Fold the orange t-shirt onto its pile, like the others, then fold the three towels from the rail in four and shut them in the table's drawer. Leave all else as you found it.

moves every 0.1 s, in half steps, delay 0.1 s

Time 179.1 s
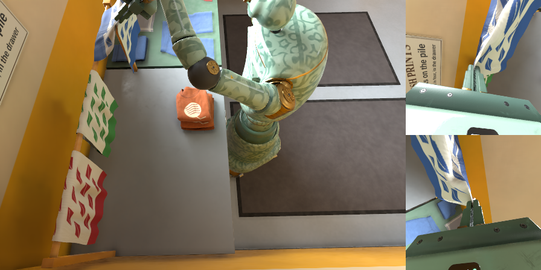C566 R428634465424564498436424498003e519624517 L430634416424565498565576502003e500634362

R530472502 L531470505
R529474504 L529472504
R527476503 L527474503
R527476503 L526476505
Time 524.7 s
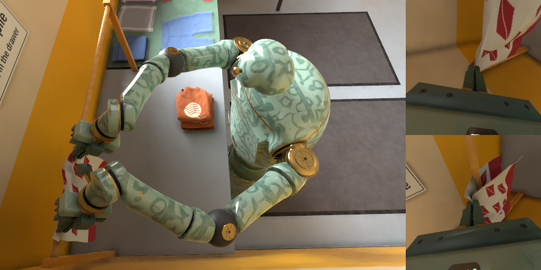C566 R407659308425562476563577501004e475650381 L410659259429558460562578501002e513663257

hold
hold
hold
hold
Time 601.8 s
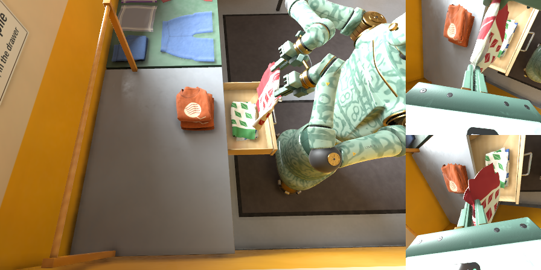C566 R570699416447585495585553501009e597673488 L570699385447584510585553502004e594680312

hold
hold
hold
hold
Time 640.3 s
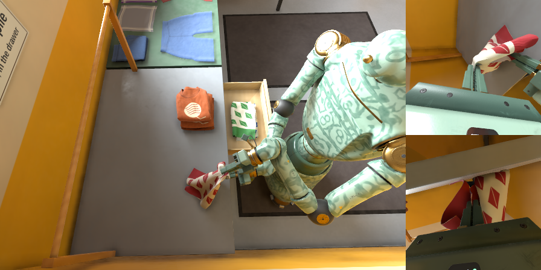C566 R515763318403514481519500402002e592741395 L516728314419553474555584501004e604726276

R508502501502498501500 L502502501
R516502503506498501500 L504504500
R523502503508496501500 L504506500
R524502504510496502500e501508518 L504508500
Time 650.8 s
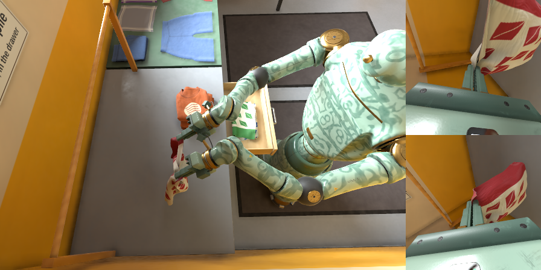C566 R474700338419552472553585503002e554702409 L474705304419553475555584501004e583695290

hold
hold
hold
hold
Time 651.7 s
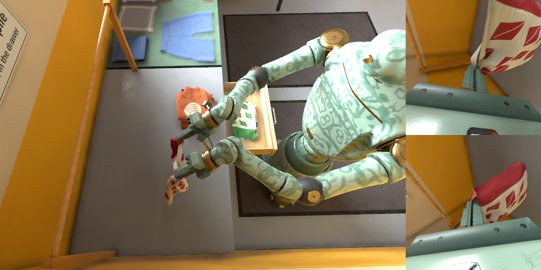C566 R474700338419552472553585503002e554702409 L474705304419553475555584501004e583695290

R492524499502500501500 L489524500
R492530499 L487532499
R494532499 L490534498
R496534500 L495534498501502503500
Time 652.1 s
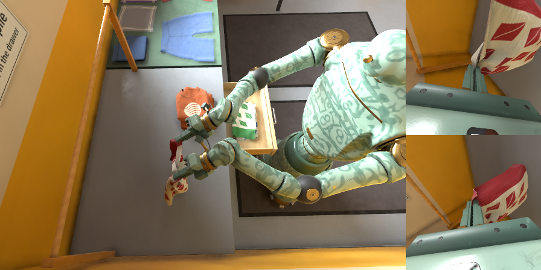C566 R472705338419552473553585504002e555704409 L472710303419553475555584501004e582696292

R497534501502502501500 L496536498
R502536501 L498536499
R506538501 L503536499501500498500
R516538503502502501500 L515538500
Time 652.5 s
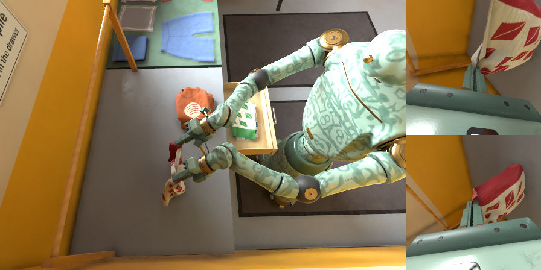C566 R472713338419552474553585504002e556707409 L471718303419553476554584501004e583700292

R530540502 L526538500501502498500
R541540501504502502500 L535538500
R548542501504502502500 L541536501501500498500e522526466
R551544503502504501500 L545538502500500496500
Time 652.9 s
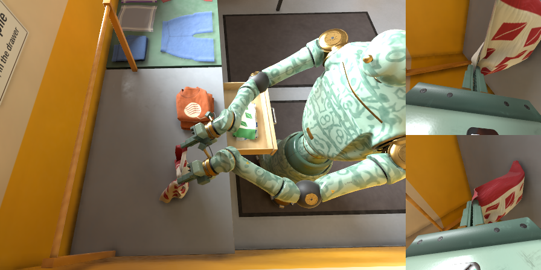C566 R479721338418551476552585505002e559716411 L477725303419554477555583501004e587707286

R553544504502504501500 L545540502
R549546502e519534512 L543544501501502498500
R545546502502502501500e517530512 L541544501501502498500
R543546501504502502500 L541544501
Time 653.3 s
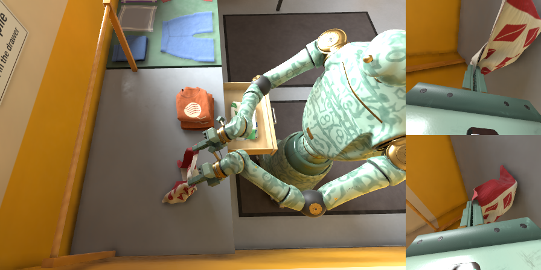C566 R489730338417551478551586505002e564724414 L486734304420556478557582501004e593714280

R545546502503502503500 L543546501501500498500
R545546502501502503500 L543546501
R545546502501502503500 L543546501
R546548500501502503500 L543546501501502498500
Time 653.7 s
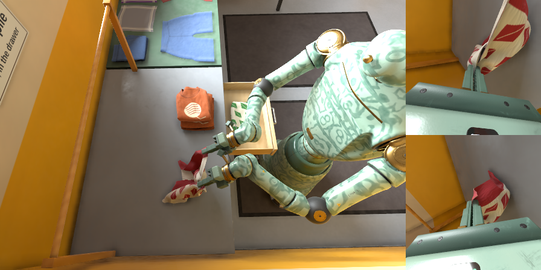C566 R499740339416550480550587505002e569732416 L496743304421557478558582501004e600721276

R548548501501504503500 L546546500
R548546501501504503500 L545546502
R547546503503504503500 L545546502
R545548502502502505500 L545544502501502498500
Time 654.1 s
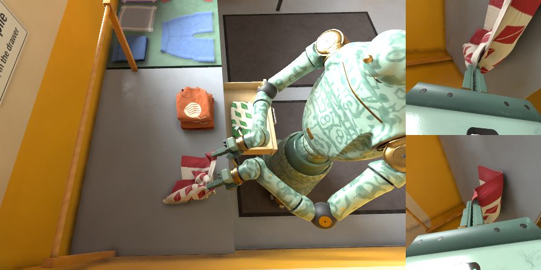C566 R509750339414548482548588505002e576739417 L505753304421557479558581501004e607726272

R546546500499502506500 L546544500
R546544500500504504500e526520505 L544542500
R545544502500504504500 L541540501501500498500
R540542502500504504500 L539534502
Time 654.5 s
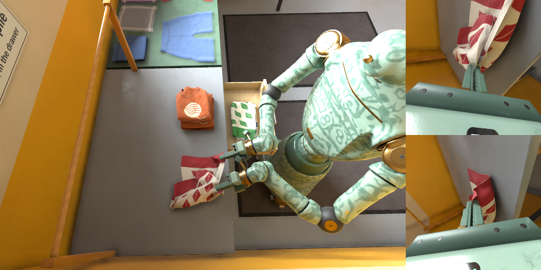C566 R520760339412544485544590504002e582744418 L516763304421558480559580501004e615730269

R539540502500502504500 L536530503501502498500
R537538501502502505500 L534526502
R534538502502504505500 L532524501501502498500
R530536500500504504500 L529522499
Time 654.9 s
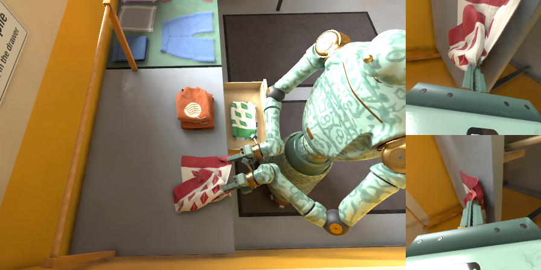C566 R528769339410541487541591504002e588747418 L524768304422559482560580501004e621733267

R528532501500502504500 L526518500501500498500
R526530500500502504500 L523514501e511498490
R522526501500502504500 L519510502501502498500
R513518501 L511508500
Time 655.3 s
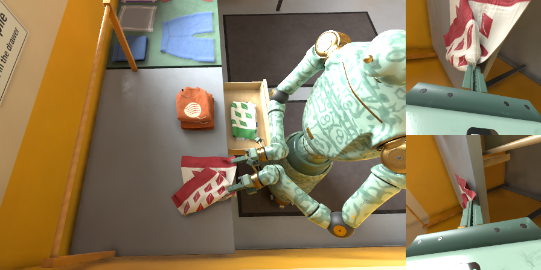C566 R533774339408538489538592503002e593749417 L528771305422560482561579501004e624733265

hold
R502502501
hold
hold
hold
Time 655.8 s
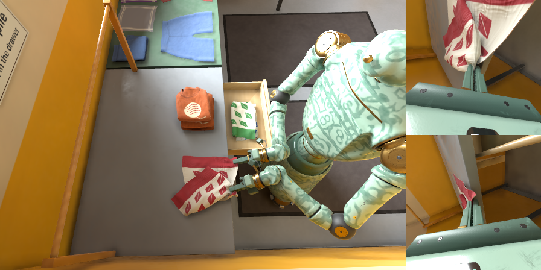C566 R534775339408538489538593503002e593750417 L529771305423561483562579501004e624733265

hold
R500502500500500500510
R501504498500500500509
hold
R502504501500500500505
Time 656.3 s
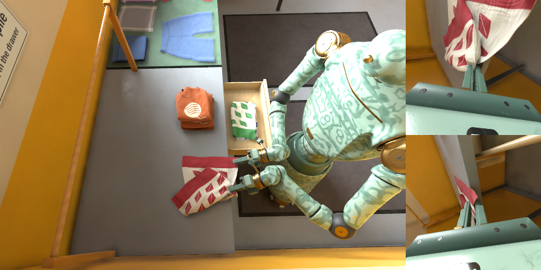C566 R534776339408538489538593503011e593750417 L529771305422561483562579501004e624733265

R504504502
R508502501500500500503
R519498502
R531496503
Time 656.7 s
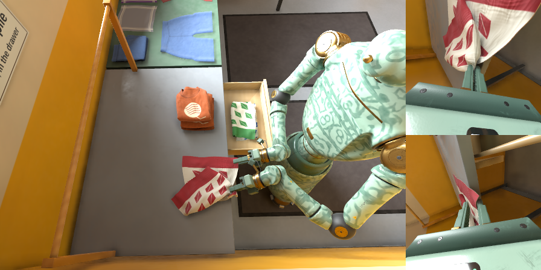C566 R536775340408538489538593503018e594750417 L529771305422561483562579501004e624733265

R533492506500498500500e509506510
R524488504501496498505
R507480503503488493500
R493472501506478487504
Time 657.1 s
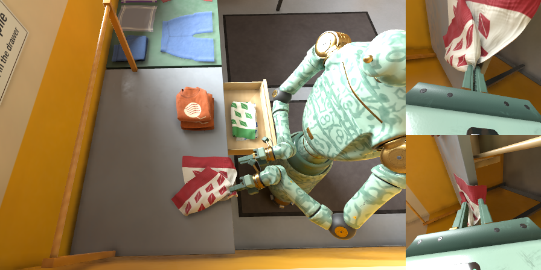C566 R541771340411542483541591507028e595751420 L529771305422561483562579501004e624733265

R484468502505474485500
R478472501505474485503
R477484499506474487500
R476494496507476490500
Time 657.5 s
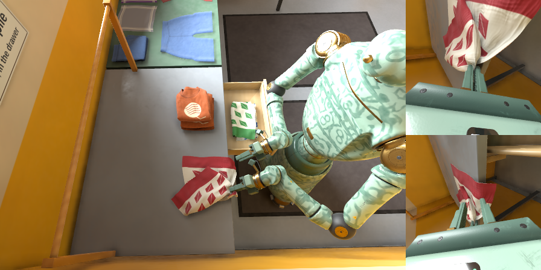C566 R537766340419551470547586518030e586747428 L529771305422561483562579501004e624733265

R476498496507476490500
R474500495507476488505
R472500494505478489500
R471500492505478489500e454462515
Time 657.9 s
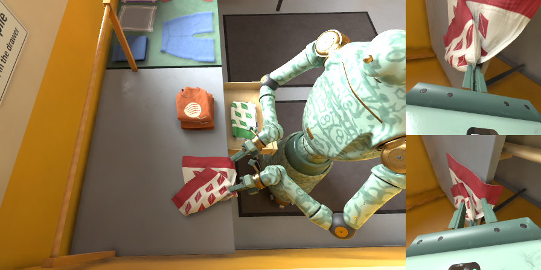C566 R531766339430559460550581531035e577741433 L529771305422561483562579501004e624733265

R471500492507480490500e456460511
R471500492506482492503
R473500492503484493500
R475500491503484493500
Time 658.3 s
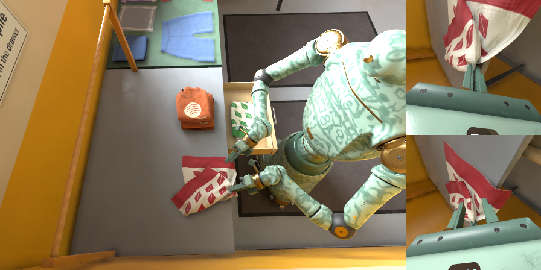C566 R524766337440565453550576541038e569734434 L529771305422561483562579501004e624733265

R477502492503486493500
R481502494504488495500
R488502497
R496502498501498498500
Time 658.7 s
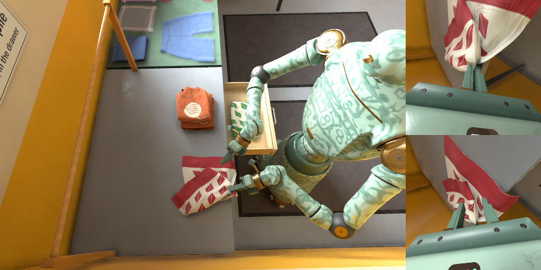C566 R520766336446568450549573547038e566729434 L529771305423561483562579501004e624733265

R502502501
hold
R500502500
R491502496503498497500
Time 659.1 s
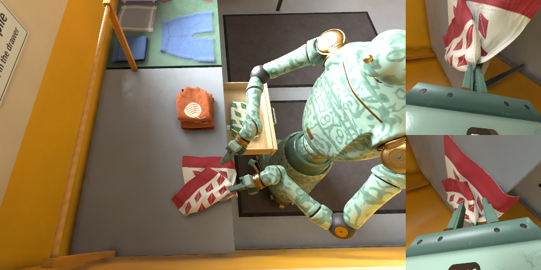C566 R520766336447568450550573547038e565729434 L529771305422561483562579501004e624733265

R482502490508494492500
R477502488511492490500
R475502487512492488500
R473504486515492487500
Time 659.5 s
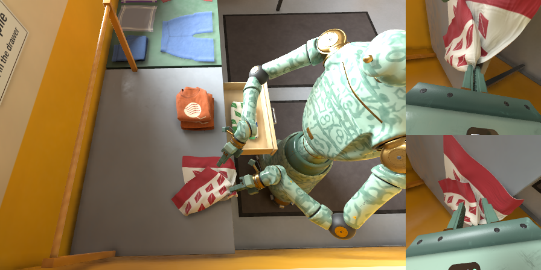C566 R515766334454575453552566554038e561724429 L529771305423561483562579501004e624733265

R476504485515490485500
R480504487517488486500
R485506489517488486500
R491510492512492488500
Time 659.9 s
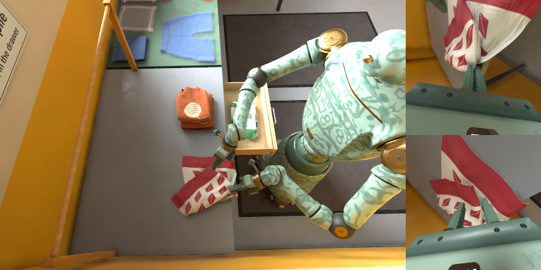C566 R511767331467585460554552566038e558717419 L529771305423561483562579501004e624733265

R494514493508496492500
R496518494506496496500
R497522497506496496500
R499522497
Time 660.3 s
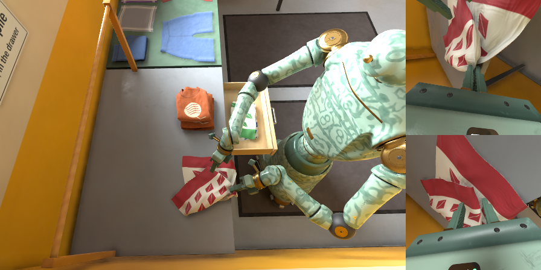C566 R509771330473589464554545571038e559716413 L529771305423561483562579501004e624733265

R499518497503498497500
R500512500
R500504500
hold
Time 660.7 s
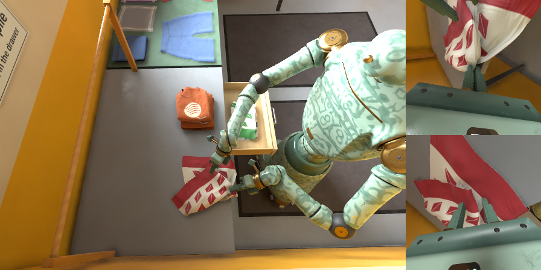C566 R509773329474590465554544572038e559716411 L529771305422561483562579501004e624733265

hold
R499504497500500500492
R499508497500500500484
R500508496
R499506497499502502492
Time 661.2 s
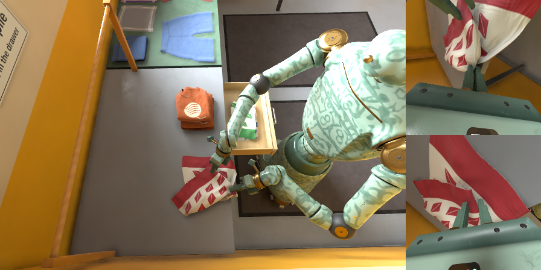C566 R509774329474590465554544572022e560716410 L529771305423561483562579501004e624733265

R499506497
R499506497500500500494
R499506497
hold
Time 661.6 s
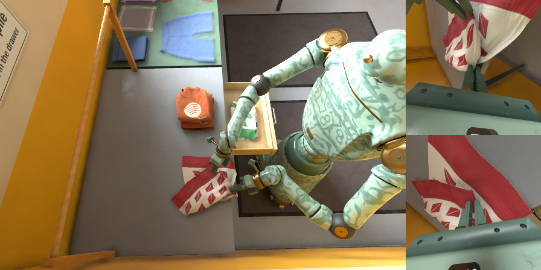C566 R509775328473590465554544572007e560716409 L529771305423561483562579501004e624733265

R500504500
R500504500500500500495
hold
hold
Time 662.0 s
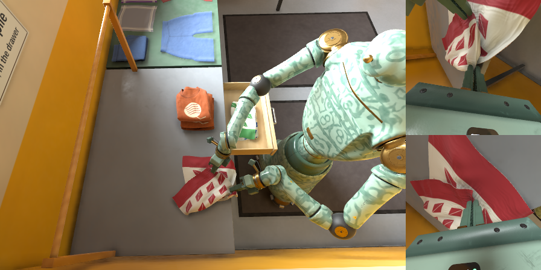C566 R509775328473590465554544572002e560716409 L529771305422561483562579501004e624733265

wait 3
R502500501499502502500
R504496502
R505494502499504502500
R506492501497504501500
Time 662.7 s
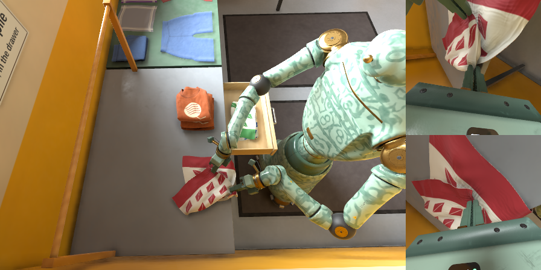C566 R509774328472589465554545571002e560716410 L529771305422561483562579501004e624733265

R508492501497504501500
R509492504497506501500
R511494505496512505500
R513496506495516507500
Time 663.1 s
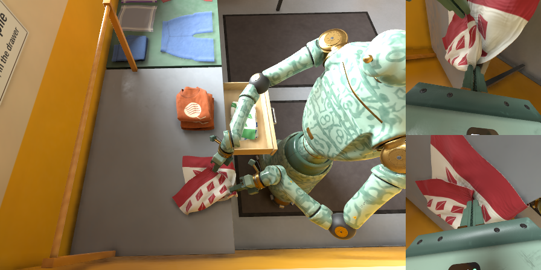C566 R511772329468588464558548566002e559718414 L529771305422561483562579501004e624733265

R516498507494518508500
R519498512492520508500
R522500514492520508500
R522500514492520508500
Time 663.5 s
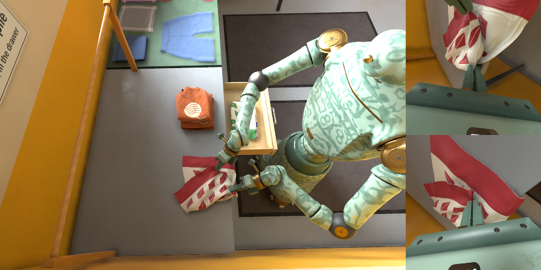C566 R515771331459584465563554556002e561721419 L529771305422561483562579501004e624733265

R521500511494520508500e506512516
R520500509494522508500
R521504507494522508500
R521504507496522509500
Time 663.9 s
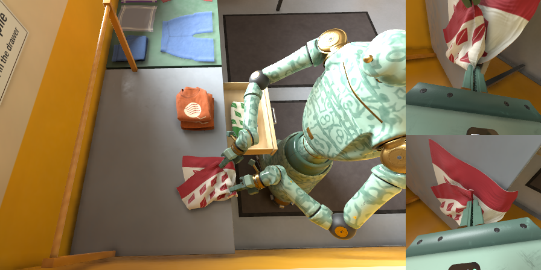C566 R519771333449580468567560543002e563725421 L529771305422561483562579501004e624733265

R519504506496522509500
R518504504496522509500
R518506504496520509500
R516506503496518509500
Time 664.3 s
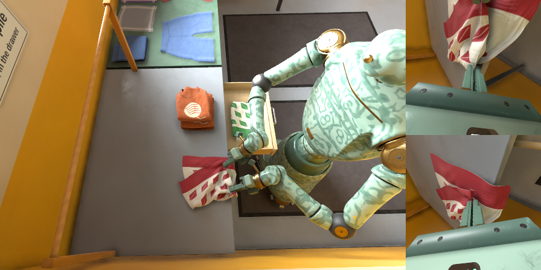C566 R523771334439575474569566530002e567730420 L529771305423561483562579501004e624733265

R514506502499516508500
R514506502499514506500
R513506501498514505500
R510506502498512505500
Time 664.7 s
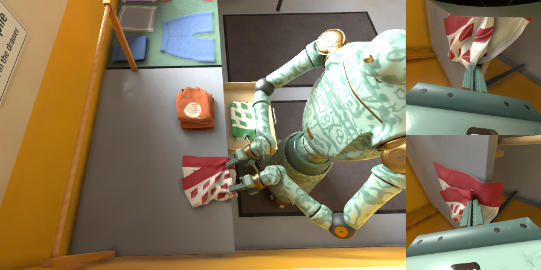C566 R527772335432571481568571520002e571734417 L529771305423561483562579501004e624733265

hold
R503502499
hold
hold
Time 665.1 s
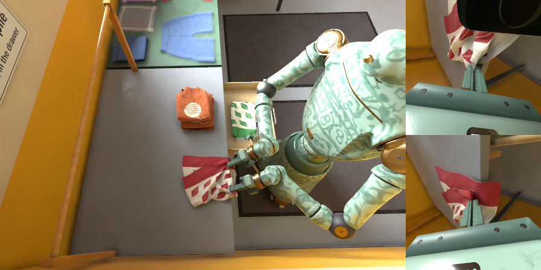C566 R527772335430569483567572518002e572735416 L529771305422561483562579501004e624733265

R504498500500502496500
R511496500500502489500
R513496499502504486500
R513496499504504486500
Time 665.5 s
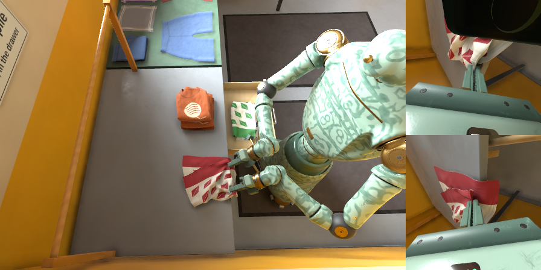C566 R529771335434573484571568517002e572735415 L529771305422561483562579501004e624733265

R515496500505504485500
R515494500504504482500
R515496500503506477500
R516500498504506476500
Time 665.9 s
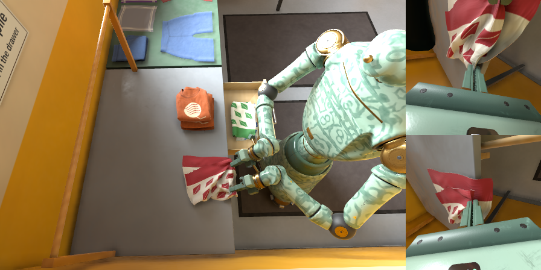C566 R532770335443581488580558516002e574735412 L529771305422561483562579501004e624733265

R519502497505504474500e499492478
R518502499506502472500
R514504497507502470500
R512506499506504472500
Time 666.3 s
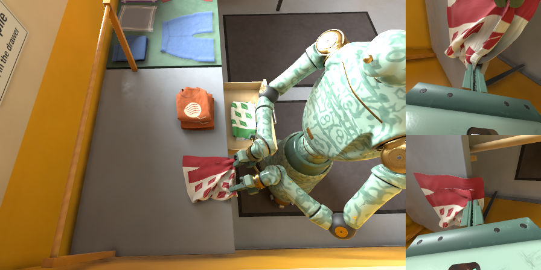C566 R535770334460591493590540516002e574733407 L529771305423561483562579501004e624733265

R507508499503504477500
R500512500502502486500
R495514502501500492500
R490514502501500494500
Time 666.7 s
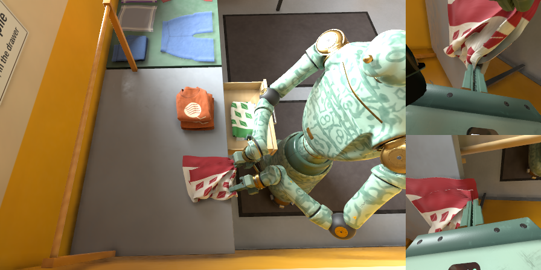C566 R536772334474597496595526515002e574732404 L529771305422561483562579501004e624733265

R488512501
R488508501
R488504501
R488504501
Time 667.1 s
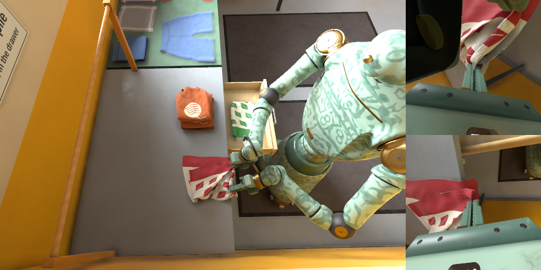C566 R534774334476597496596524515002e573731403 L529771305422561483562579501004e624733265

hold
hold
hold
hold
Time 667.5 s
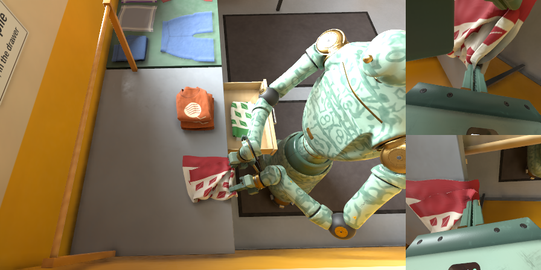C566 R532774335476597496596524515002e572730403 L529771305422561483562579501004e624733265

hold
R500502500500500500510
R500502500500500500505
hold
hold
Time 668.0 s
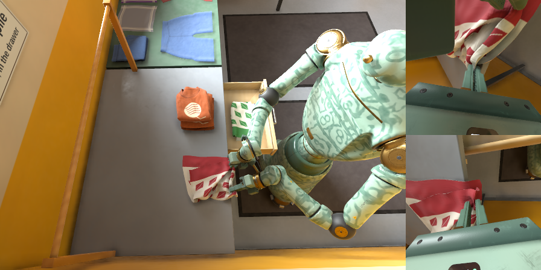C566 R532774335476597496596524515003e572730403 L529771305422561483562579501004e624733265

R500502500500500500506
R500500500
hold
hold
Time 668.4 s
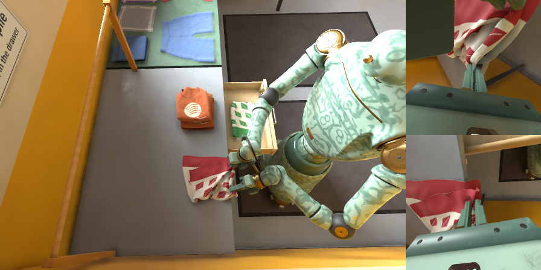C566 R532774335476597496596524515009e572730403 L529771305422561483562579501004e624733265

R502502501500500500506
R502498501500500504500
R504492502499500508506
R506484501499498513500
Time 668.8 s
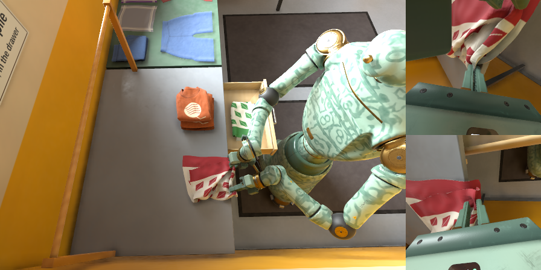C566 R533773335474596496595526515022e573731404 L529771305423561483562579501004e624733265

R507480503498498514508
R514486504497500521500
R518496504496502529508
R524502506496502533500
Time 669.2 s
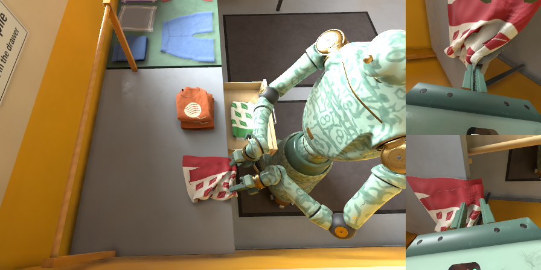C566 R535769335461592494591539515038e574734408 L529771305423561483562579501004e624733265

R528504506494502533509
R529504504494502534500
R525504502496502535507
R517504501496500533500
